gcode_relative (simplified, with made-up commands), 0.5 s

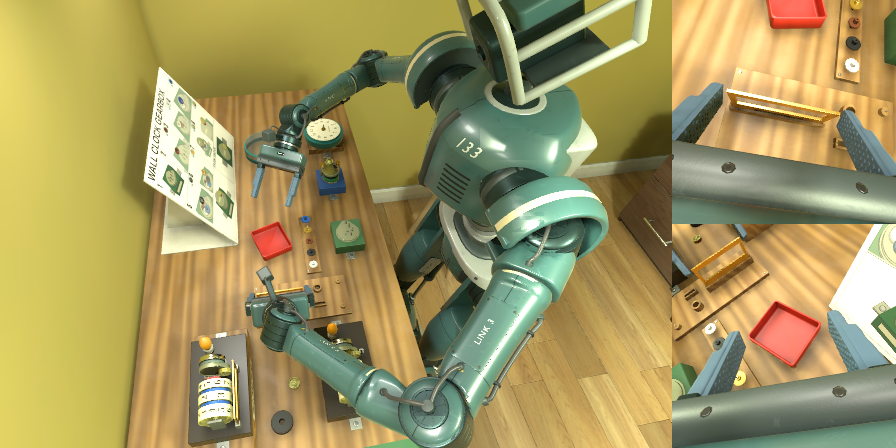R 456 -172 117, 40 72 -58, 87 -49 -1, 80. L 466 71 64, -1 -71 -70, -100 1 1, 110. Base. Camera 448 543 912, -13 -60 -79, -98 18 2

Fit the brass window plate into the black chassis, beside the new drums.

T2 G91 G1 X0.3 Y-0.1 Z-1.3 A0.0 B0.0 C0.0 S95.8
